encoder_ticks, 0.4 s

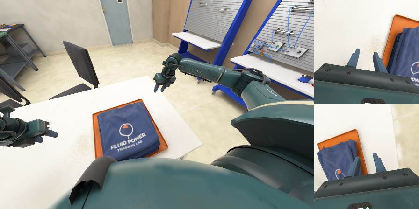R joints 68 53 -68 91 -103 72 37, 557 -262 178, 30 22 -93, 0 -97 -23, 38. L joints 83 64 -93 112 -111 70 52, 483 294 170, 33 0 -94, 1 -100 0, 39. Torso joints 402. Base. Camera 102 -34 581, 62 -30 -72, -43 -90 0
2816,2650,1271,3084,878,2867,2471,38,2988,2781,995,3320,779,2848,2642,39,402,0,0,2048

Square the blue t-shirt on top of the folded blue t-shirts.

2805,2653,1278,3035,910,2856,2409,38,2996,2666,980,3301,744,2858,2746,39,403,0,0,2048
